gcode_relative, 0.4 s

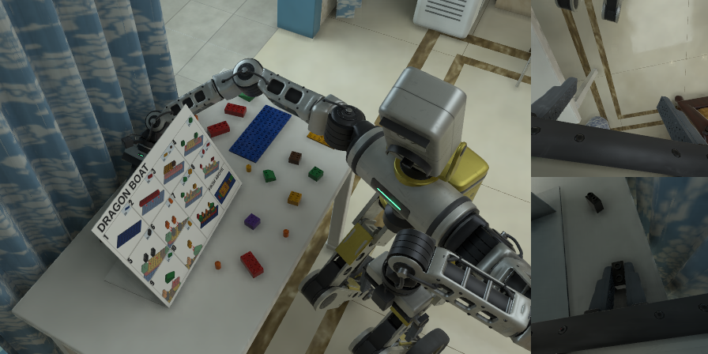R 516 -558 18, 71 30 -64, 39 -92 0, 15. L 320 200 311, 0 0 -100, 0 100 0, 110. Base. Camera 757 417 1274, -36 -50 -79, -81 59 0

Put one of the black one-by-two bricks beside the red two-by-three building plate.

T1 G91 G1 X-12.6 Y-4.0 Z26.3 A0.0 B0.0 C0.0 S0.5
